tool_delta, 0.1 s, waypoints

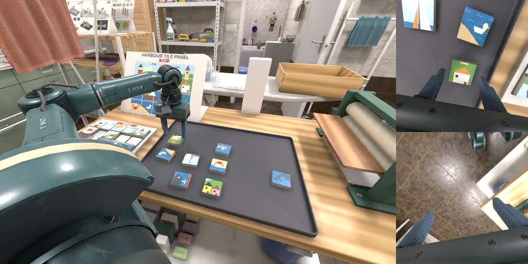R 486 98 -110, 0 100 0, -66 0 75, 110. L -86 352 515, 1 100 0, -96 1 28, 62. Base. Head 49 34. Camera 1196, 0 56 83, 100 0 0

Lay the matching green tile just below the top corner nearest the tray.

L500500509500500500500 B500500500 E497500
